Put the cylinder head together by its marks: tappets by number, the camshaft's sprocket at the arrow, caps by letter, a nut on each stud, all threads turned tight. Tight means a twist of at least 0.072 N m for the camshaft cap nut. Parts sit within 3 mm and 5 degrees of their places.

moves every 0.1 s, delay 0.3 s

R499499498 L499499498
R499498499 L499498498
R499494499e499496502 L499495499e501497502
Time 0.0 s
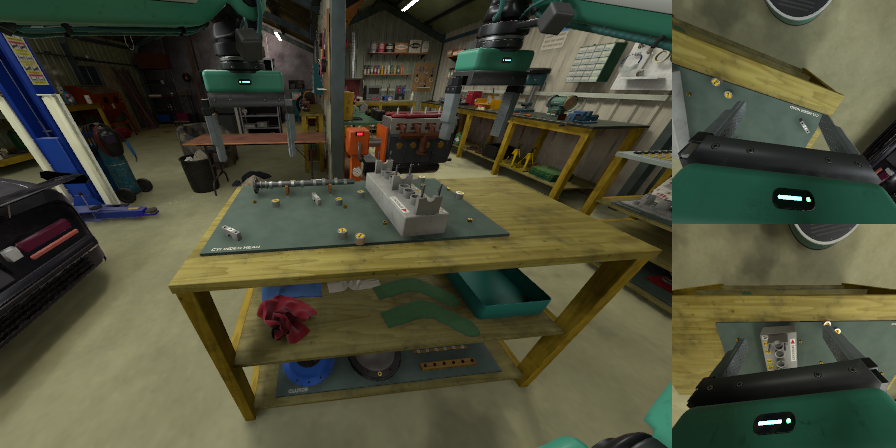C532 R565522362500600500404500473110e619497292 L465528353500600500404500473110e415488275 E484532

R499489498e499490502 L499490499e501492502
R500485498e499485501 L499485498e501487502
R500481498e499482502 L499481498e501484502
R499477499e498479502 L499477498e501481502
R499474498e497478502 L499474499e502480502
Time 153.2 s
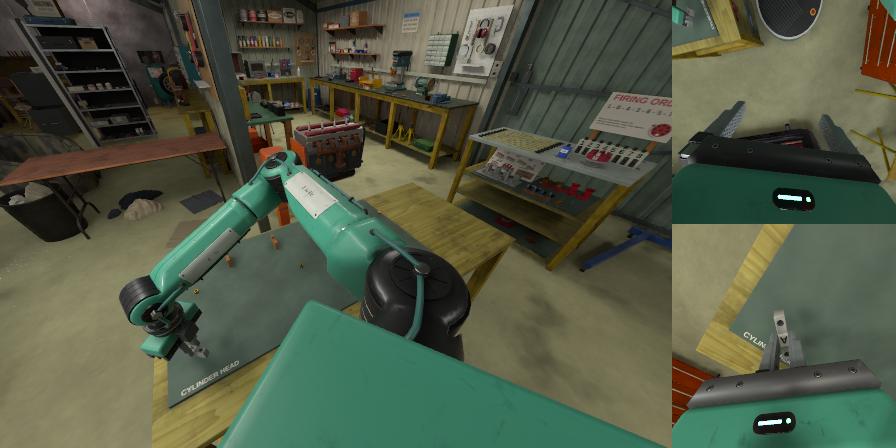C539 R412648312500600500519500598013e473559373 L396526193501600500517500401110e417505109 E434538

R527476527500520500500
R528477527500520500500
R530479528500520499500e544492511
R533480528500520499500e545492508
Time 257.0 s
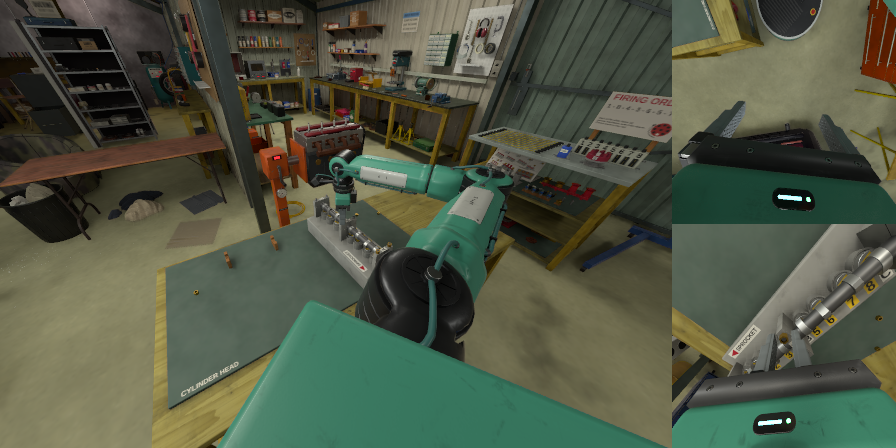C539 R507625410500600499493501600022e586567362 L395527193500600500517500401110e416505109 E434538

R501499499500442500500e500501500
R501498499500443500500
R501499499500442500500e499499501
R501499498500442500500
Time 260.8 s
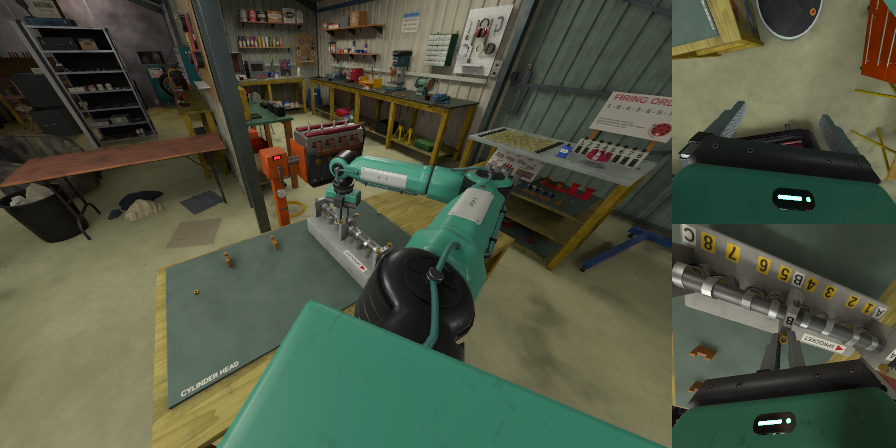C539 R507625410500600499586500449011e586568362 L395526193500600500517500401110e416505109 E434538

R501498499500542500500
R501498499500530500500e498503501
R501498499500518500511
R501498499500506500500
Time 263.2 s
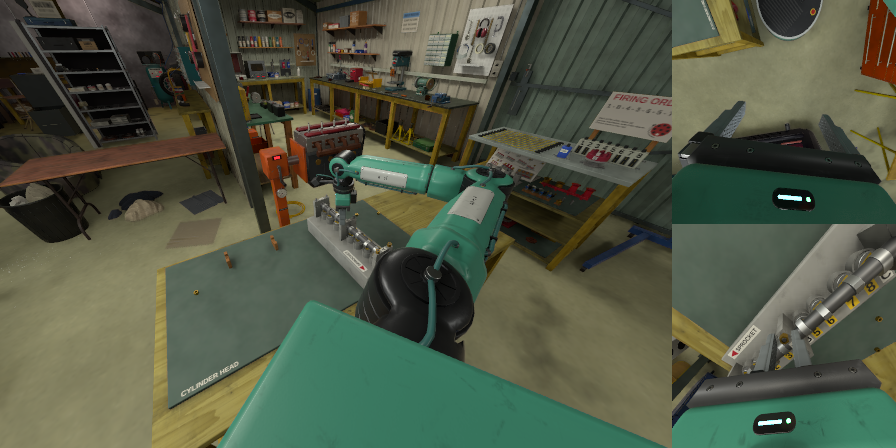C539 R507625410500600499493501600022e586566362 L395526193500600500517500401110e416505109 E434538

R501499499500442500500e499498501
R501498499500443500500
R500498499500442500500e500502500
R500499498500442500500
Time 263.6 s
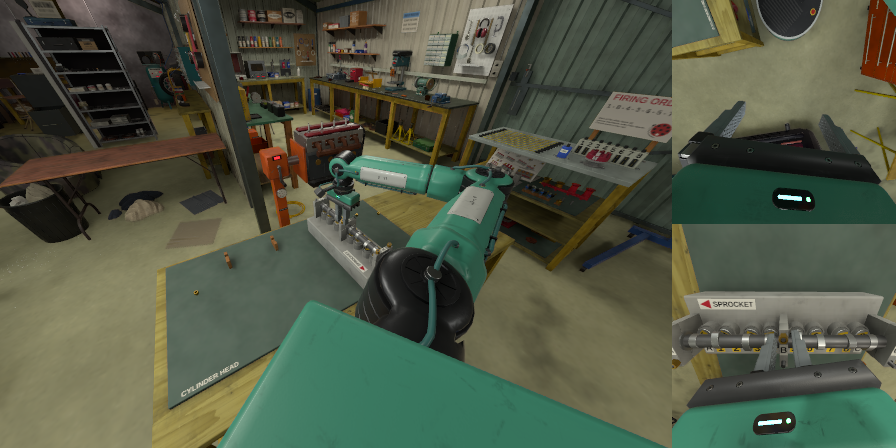C539 R507626410500600500422500563022e586567362 L395527193500600500517500401110e416505109 E434538

R500499498500444500500
R501499499500455500500e499499501
R501498499500468501478
R501499499500483500500
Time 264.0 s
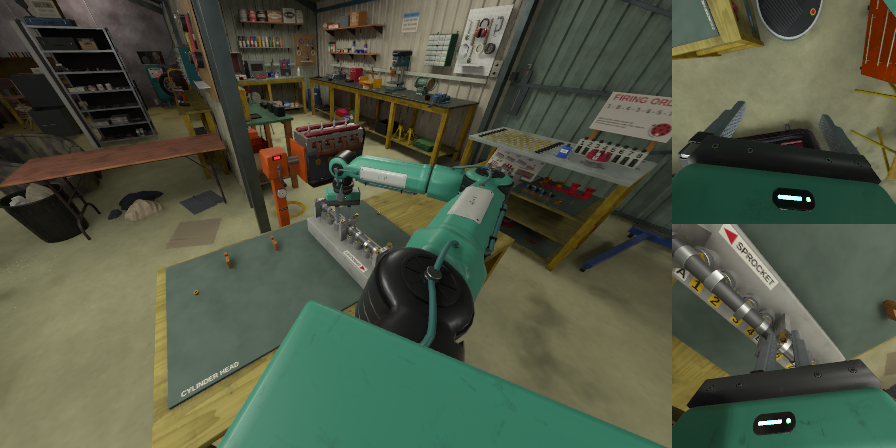C539 R507625410500600499400500494022e586567362 L395527193500600500517500401110e416505109 E434538

R501500498500493500500
hold
hold
hold
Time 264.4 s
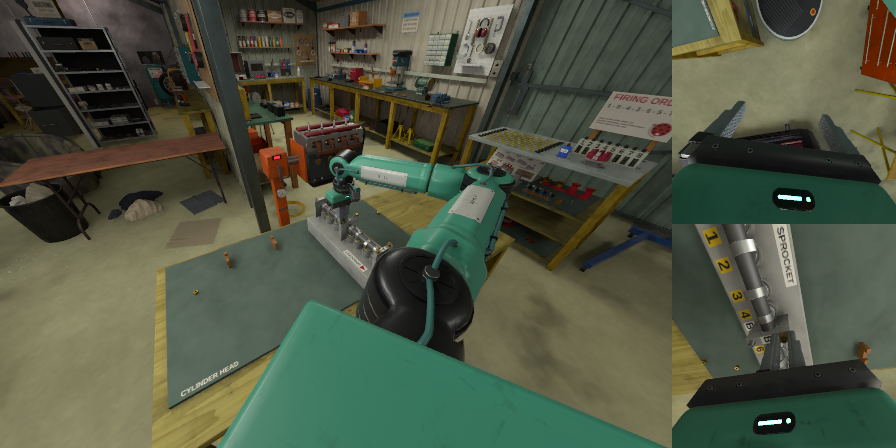C539 R507625410500600499415500447012e586566362 L395526193500600500517500401110e416505109 E434538

hold
R500500498500516500500
R500500498500533500500e498503501
R500500498500547500500
R500500498500554500500
R500500498500557500500e500501500
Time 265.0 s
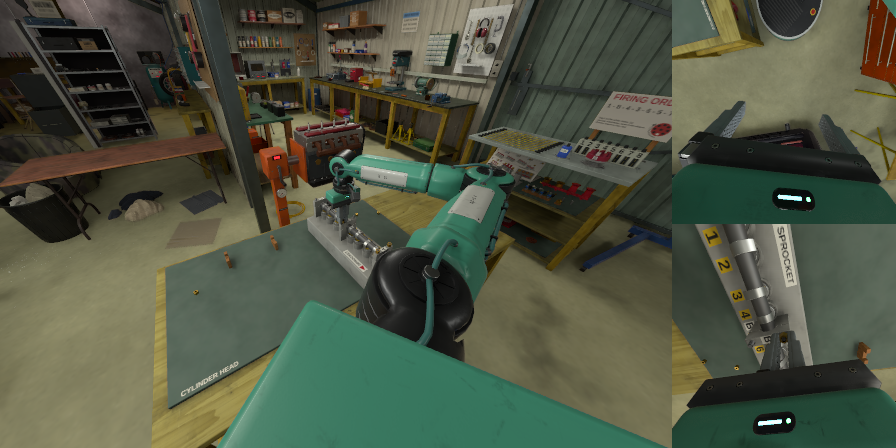C539 R507625410500600499412500453011e586566362 L395526193500600500517500401110e416505109 E434538

R500500498500559500500
R500500498500559500500e500502500
R500500498500560500500
R500500498500559500500e498503501
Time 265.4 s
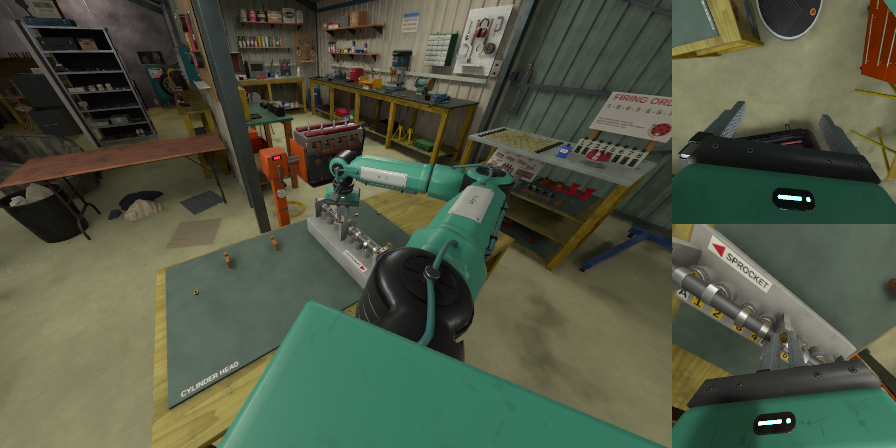C539 R507625410500600500403500523011e586566362 L395527193500600500517500401110e416505109 E434538

R500500499500559500500
R499500499500558500500
R499500499500559500500e499501501
R499500499500559500500
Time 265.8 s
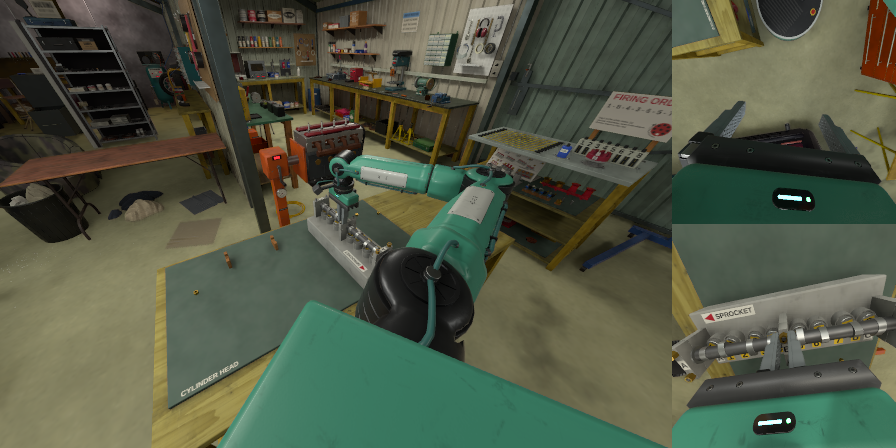C539 R507625410500600500452500588011e586567362 L395526193500600500517500401110e416505109 E434538

R499500499500559500500e500503500
R499500499500559500500
R500500499501558500500e501502499
R500499499501558500500
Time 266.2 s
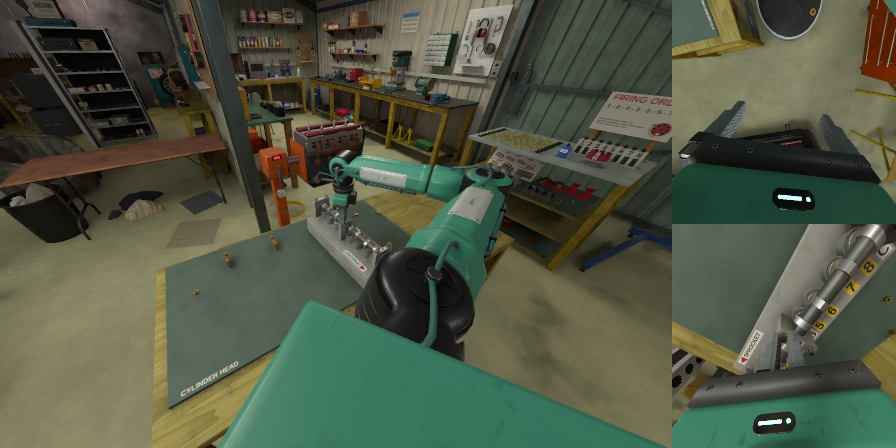C539 R507625410500600499532500595011e586567362 L395526193500600500517500401110e416505109 E434538

R500499499500558500500e500502500
R500499499500558500500
R500499500500558500500e500502500
R500499500500559500500
